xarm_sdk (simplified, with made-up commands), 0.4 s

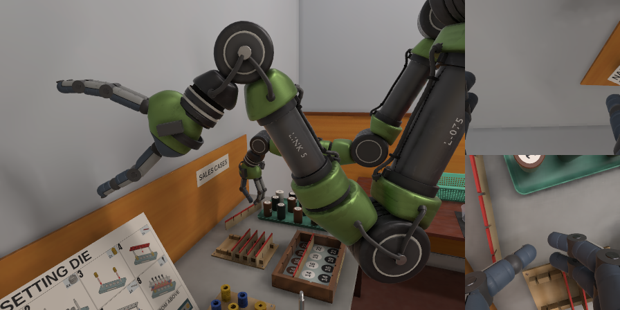R 627 -238 116, -10 2 -100, -98 19 10, 12, tips 0 -15 145, 12 14 147, -12 14 146. L 559 468 520, 88 46 -13, -11 -6 -99, 126, tips 0 75 145, 12 -74 147, -12 -74 147. Base. Camera 201 748 604, 44 -86 -28, -90 -44 -6
right.set_servo_cartesian([626.9, -238.3, 115.6, 174.4, -0.1, -101.1])
right.set_gripper_position(79)
right.move_thumb(0.0, -14.9, 145.0)
right.move_index(11.5, 13.9, 146.5)
right.move_middle(-11.5, 13.9, 146.5)
left.set_servo_cartesian([559.5, 468.2, 520.4, -97.4, 0.0, -62.3])
left.set_gripper_position(850)
left.move_thumb(0.0, 75.2, 145.4)
left.move_index(11.5, -74.1, 146.5)
left.move_middle(-11.5, -74.1, 146.5)
base.move(0.0, 0.0, 0.0)

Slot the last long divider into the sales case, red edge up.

right.set_servo_cartesian([690.5, -285.4, 76.2, 175.2, -0.3, -103.7])
right.set_gripper_position(80)
right.move_thumb(0.0, -15.0, 145.0)
right.move_index(11.5, 14.0, 146.5)
right.move_middle(-11.5, 14.1, 146.4)
left.set_servo_cartesian([559.5, 467.9, 520.5, -97.4, 0.0, -62.3])
base.move(0.1, 0.2, 0.0)
